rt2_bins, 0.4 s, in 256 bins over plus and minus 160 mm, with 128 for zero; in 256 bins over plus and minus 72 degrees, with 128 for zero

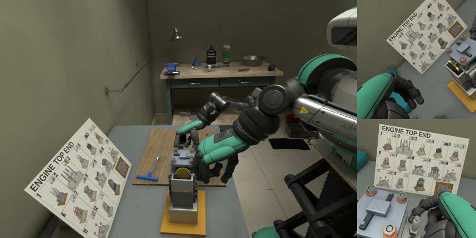R 584 14 202, 7 46 -89, 98 -17 -1, 9, tips 13 30 123, 26 65 126, 7 44 71, -10 40 63, -21 39 56. L 508 248 314, -2 0 -100, -99 17 2, 24, tips 15 -28 124, 24 -66 125, 6 -67 125, -10 -40 66, -21 -39 59. Base. Camera 562 617 646, 6 -89 -44, -100 -5 -4

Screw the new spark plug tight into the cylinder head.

0 130 129 129 128 127 185 236 129 133 129 123 125 128 128 128 129 128 128 130 128 128 129 128 128 128 128 128 128 192 128 128 128 128 128 128 128 128 128 128 128 128 128 128 128 128 128 128
